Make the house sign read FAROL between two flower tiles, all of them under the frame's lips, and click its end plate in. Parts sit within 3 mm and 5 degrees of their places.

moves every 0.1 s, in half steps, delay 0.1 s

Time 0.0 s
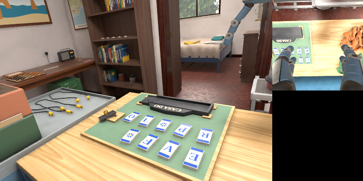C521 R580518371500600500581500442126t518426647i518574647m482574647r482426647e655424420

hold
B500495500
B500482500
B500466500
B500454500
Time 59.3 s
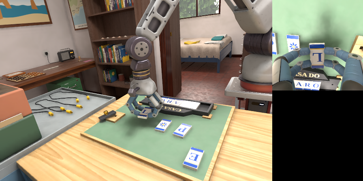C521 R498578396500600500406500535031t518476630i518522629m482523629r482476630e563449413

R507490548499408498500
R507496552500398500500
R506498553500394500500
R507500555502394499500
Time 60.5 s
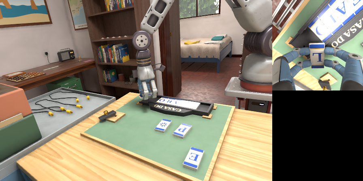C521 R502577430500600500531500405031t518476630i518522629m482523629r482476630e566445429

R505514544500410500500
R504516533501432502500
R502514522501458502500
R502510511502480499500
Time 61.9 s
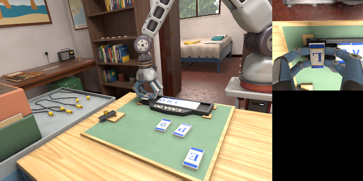C521 R504583439500600500582500443031t518476630i518522629m482523629r482476630e563447435

R500518500t500502499i500497499m500497499r500504499
R500512500t500499500i500499500m500500501r500500501
Ri500500499m500500499r500499500
Rt500499500i500500499m500500499
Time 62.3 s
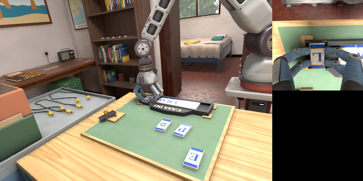C521 R503587439500600500582500442033t518475630i518523630m482524630r482475630e561449435

Rt500499500i500501500m500500499r500499500
Rt500497500i500503500m500503500r500497500
Rt500496500i500503500m500503500r500496500
Rt500498500m500503500
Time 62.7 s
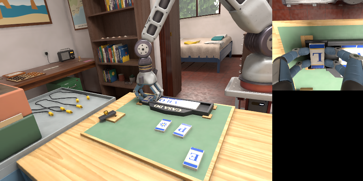C521 R503587440500600500582500442036t518473630i518525630m482525630r482474630e561449435

Rm500501500r500497500
R500496500494500494500
R502492499490500488500
R505492497489500483500i500501500m500501500r500501500
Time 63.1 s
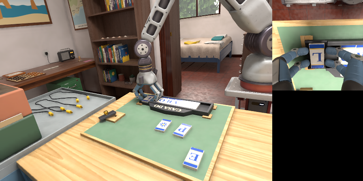C521 R503586439502600498582498442041t518471630i518527630m482528630r482471630e560449436

R511494491489500483500
R522496483i500501501m500501501
R534498476
R542498469
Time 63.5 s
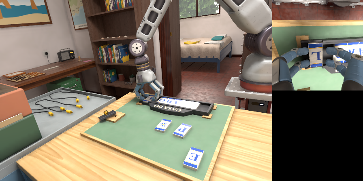C521 R506585437512599492581485443041t518471630i518528630m482528630r482471630e559450437

R543500467r500500501
R541500471
R536500475t500500501
R524500485499500498500
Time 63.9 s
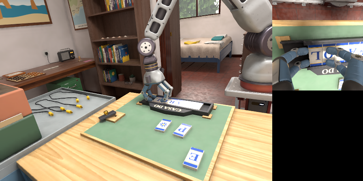C521 R515585431512599492581486443042t518471630i518529631m482529631r482471631e564446433

R512500492
hold
hold
hold
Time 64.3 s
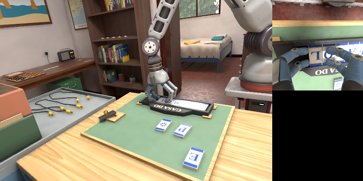C521 R519585428512599491581485443042t518471631i518529631m482529631r482471631e565445432

R500494500t500501500
R502484499
R501474497501500502500
R499470491503500505500
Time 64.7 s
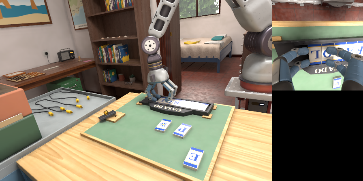C521 R519583428512599491581485443042t518471631i518529631m482529631r482471631e566444432

R496472472503498505500
R493478448503498505500
R489488419504498507500
R487498399505496508500
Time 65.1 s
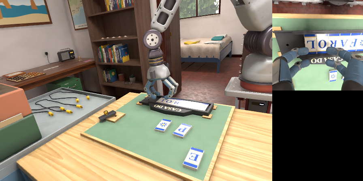C521 R517577417507600495582491443041t518471631i518529631m482529631r482471631e572441426

R485506388504496507500
R484512387504496507500
R486518393504496507500
R488520403502496506500
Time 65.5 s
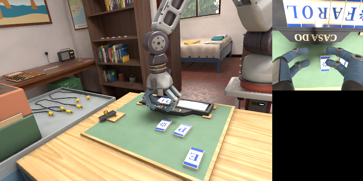C521 R514579396503600499584497446041t518471631i518529631m482529631r482471631e571443415

R490522428500498504500
R495518456
R497512481
R498508494
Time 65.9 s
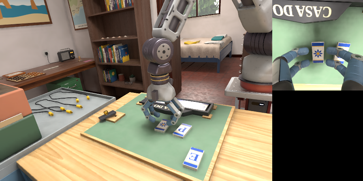C521 R512583382500600500585500447041t518472631i518529631m482529631r482471631e568447405

hold
hold
hold
R500506500
R498512501
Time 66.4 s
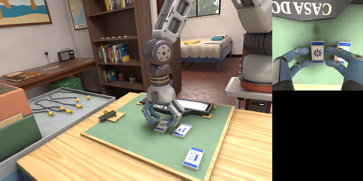C521 R512584382500600500585500447041t518472631i518529631m482529631r482471631e567448405

R498518501
R498518501t500502500i500498500m500498500r500502500
R500518500t500505500i500495500m500495500r500505500
R500514500i500495500m500495500r500505500
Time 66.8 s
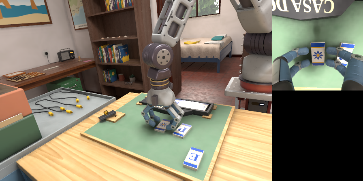C521 R512587382500600500585500447041t518472631i518528631m482528631r482471631e565449404

Ri500495500m500495500r500505500
R500502500t500497500i500501500m500499500r500505500
Rt500501499i500495498m500495498r500505498
Rt500505497i500489495m500489495r500510495
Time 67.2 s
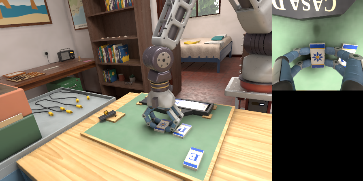C521 R512589382500600500585500447034t518475631i518525631m482525631r482475631e564450404

Rt500509496i500484493m500484493r500515493
Ri500486494
Ri500488495m500487494
R500492500
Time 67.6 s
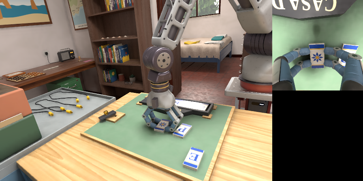C521 R512589382500600500585500447031t518476630i518522629m482523630r482476630e564450404

R500480500
R499466503i500488495
R498458508500502500500
R494458528
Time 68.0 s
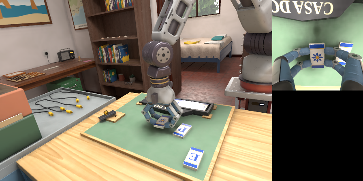C521 R512584383500600500585500447031t518476630i518522629m482523630r482476630e567448405

R492464550
R488476577500502500500
R486490597
R484498608502502499500
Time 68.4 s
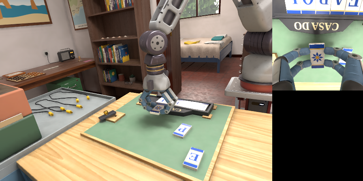C521 R510577396500600499584500445031t518476630i518522629m482523630r482476630e570444412

R481500612502504499500
R482502613
R483506611501502502500
R483512603501502502500
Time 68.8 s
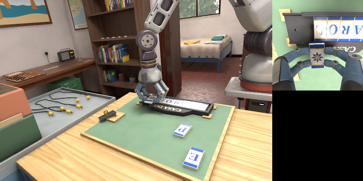C521 R506577420501600499583499444031t518476630i518522629m482523630r482476630e568443424

R486514592
R489514569503502501500
R495514544
R497512521500502500500
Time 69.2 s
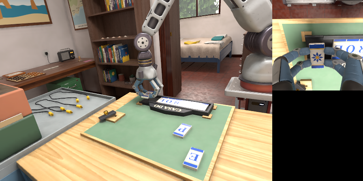C521 R503580438500600500582500443031t518476630i518522629m482523630r482476630e565445434

R499506506
R500502500
hold
R500500500
hold
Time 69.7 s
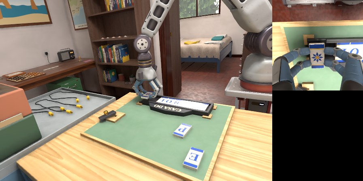C521 R503582440500600500582500442031t518476630i518522629m482523630r482476630e564446435

hold
R500506500
R502512499
R502518499500502500500
R502520499t500506497i500491496m500490496r500511495
R500518500t500502499i500497499m500496499r500504499
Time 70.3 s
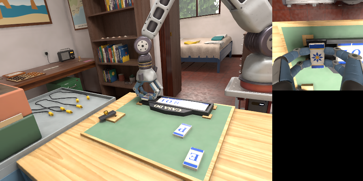C521 R503584439500600500581500442031t518476630i518522629m482523630r482476630e562448435

R500512500t500499500i500500501m500500501r500500501
Ri500501500m500501500r500499500
Rt500499500
Rm500501499r500499499
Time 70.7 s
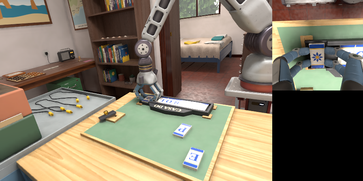C521 R503587439500600500581500441035t518474630i518524630m482525630r482475630e561449435

Rt500497500i500502500m500502500r500497500
Rt500496500i500504500m500503500r500496500
Rr500497500
Rt500499500i500501500
R500496500496500493500
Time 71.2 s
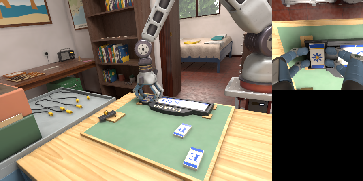C521 R503587439500600500581500441041t518470630i518527630m482527630r482471630e561449435

R502492499491500487500t500501500
R505492497488498484500i500501500m500501500r500501500
R511492491489498486500
R522496483494500490500
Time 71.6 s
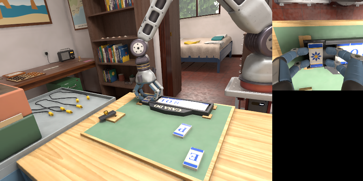C521 R505585438510599492581487442041t518471630i518528630m482528630r482471630e559450437

R533498477
R536500475
R531500478
R521500484
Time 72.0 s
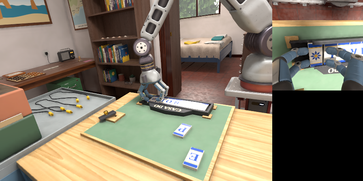C521 R511585434512599491580485442041t518471630i518528630m482528630r482471630e561449435

R511500491
R505500497r500500501
Ri500501501
R502502499
Rt500501500
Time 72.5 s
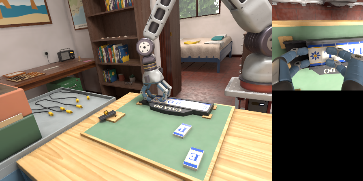C521 R513585432512599491580485442043t518470630i518529631m482528630r482470631e563447434

R502500499i500498500m500499501
R502494499i500495500m500495501
R500486500m500495500
R497476499497500499500i500495500m500495500
R491468497497502499500t500503500i500498499m500497499r500504499
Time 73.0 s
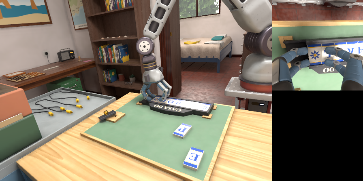C521 R514583432512599491580485442039t518470631i518525631m482525631r482471631e564446434

R473470491497506499500t500507498i500492496m500492496r500510496
R452480481498512497500t500501500i500499500m500499500r500501500
R425490472498518497500t500503501i500499501m500500501r500502501
R405496466498522497500t500503501r500502502
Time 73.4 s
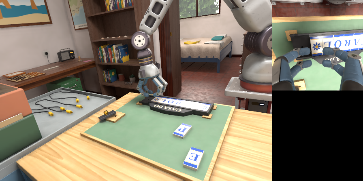C521 R508577430513599489577483439028t518475629i518519629m482519629r482477629e564446434

R395500463497524495500t500501500i500499500m500498500r500502500
R390502459495526496500t500505498i500492497m500492497r500508497
R390502459495526496500t500501500i500499500m500499500r500501499
R391500460497526495500t500502501i500502501m500503501r500500501
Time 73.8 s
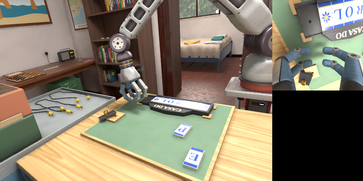C521 R483577421514598484562478425022t518479630i518517629m482517629r482480629e548461430

R391502460497526495500t500500501
R394506461497526495500r500499501
R407512467497522495500
R425514472498518497500
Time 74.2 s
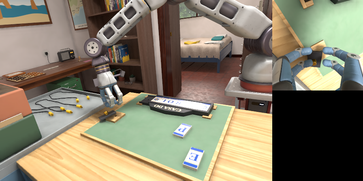C521 R462577413515597480548475416025t518479631i518520630m482521630r482479631e538476428

R453514483
R476512492498506501500
R489508498
R497508499
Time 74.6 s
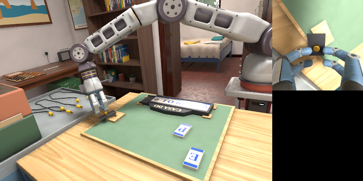C521 R451580409515596477540473412025t518479631i518520630m482521630r482479631e531490426

hold
R500500500
hold
hold
R503502501501498497500
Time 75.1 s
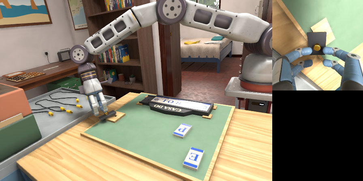C521 R451581409515596477539473412025t518479631i518520630m482521630r482479631e531490426

R503506501
R503510498502500499500
R503510498502500499500t500503500i500499500m500498500r500502500
R503512498t500506500i500495500m500495500r500505500
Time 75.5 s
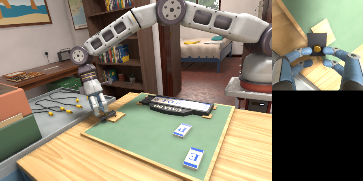C521 R451583409516596478539473412025t518479631i518520630m482521630r482479631e530491426

R503510501r500505500
R502504499i500495500m500495500r500505500
Rt500502500i500495500m500495500r500505500
Rt500497500i500501500m500495500r500505500
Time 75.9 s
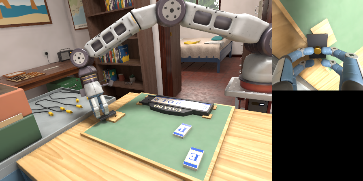C521 R452584408517596478539473412016t518485631i518516630m482516630r482484631e530492426

Ri500501500m500495500r500505500
Rm500495500r500505500
Rm500495500r500505500
Rm500495500r500505500
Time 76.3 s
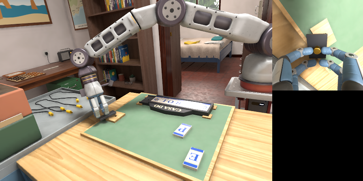C521 R452584408517596478539473412019t518482631i518516631m482510631r482490631e530492426

Rt500502500i500499500m500499500r500501500
Rt500507498i500493497m500495496r500506496
Rt500503500i500499500m500498500r500502500
Rt500502499i500499499m500498499r500502499
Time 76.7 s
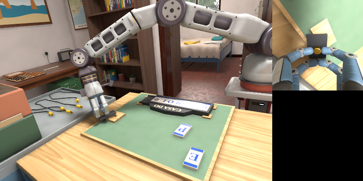C521 R452584408517596478539473412014t518485630i518515630m482507630r482494630e530492426

Rt500505497i500493496m500493496r500507496
Rt500509495i500487493m500487492r500513491
R500492500t500510494i500485491m500486490r500515490
R500484500t500510495i500485492m500485491
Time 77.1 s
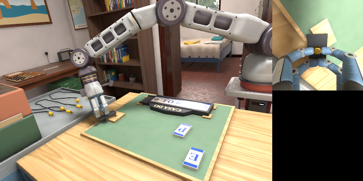C521 R452584408517596478539473412013t518486630i518514630m482506630r482494630e530492426

R500472500501500502500t500510495r500515491
R501466502503500505500
R509466506504498507500i500485492
R521474510503494508500
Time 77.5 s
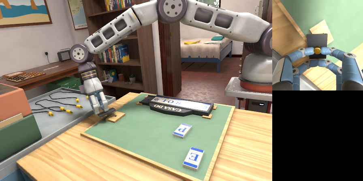C521 R452580408515597479540475412012t518486630i518514630m482505630r482495630e532488426

R540484522505488511500
R559492533504484514500
R575496542504478514500
R582498547505476516500
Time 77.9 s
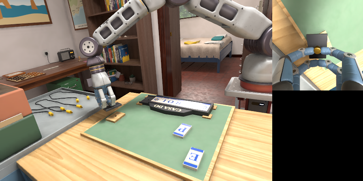C521 R462576414507598483551481416012t518486630i518514630m482505630r482495630e543468428

R585498548507474515500
R586496549506474513500
R588498548506474513500
R587500547508474512500
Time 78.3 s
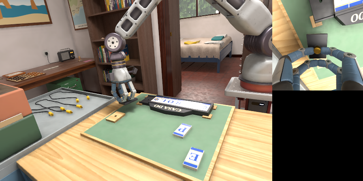C521 R478576423500599487566490425012t518486630i518514630m482505630r482495630e553456431

R581504545506476510500
R571506540505480508500
R553506530505484504500
R532506517504490502500
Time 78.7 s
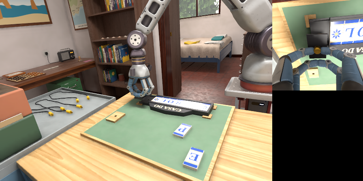C521 R495577433493599490579500438012t518486630i518514630m482505630r482495630e564446435

R515506509
R505506504
hold
hold
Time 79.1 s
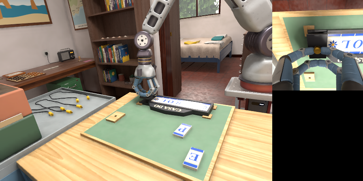C521 R500579436492599491581502442012t518486630i518514630m482505630r482495630e566445436

hold
R500500500502498499500
R500502500
R499504498501500497500
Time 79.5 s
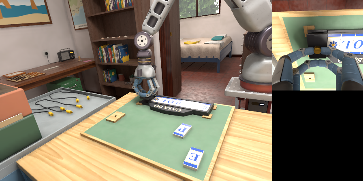C521 R500579436492599492582502442012t518486630i518514630m482505630r482495630e566445436

R500506500502500496500
R500508500
R500508500500500500500
R500506500
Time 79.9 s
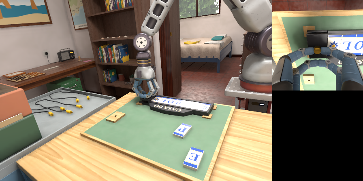C521 R500581436494600493582501443012t518486630i518514630m482505630r482495630e564446435

R500504500
R500506500
R500508500
R502508499
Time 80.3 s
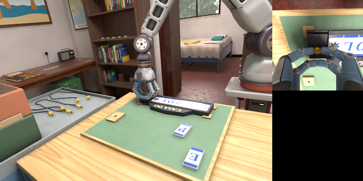C521 R500582436494600492582501443012t518486630i518514630m482505630r482495630e563447436

R500506500
hold
hold
R500508500
R500514500
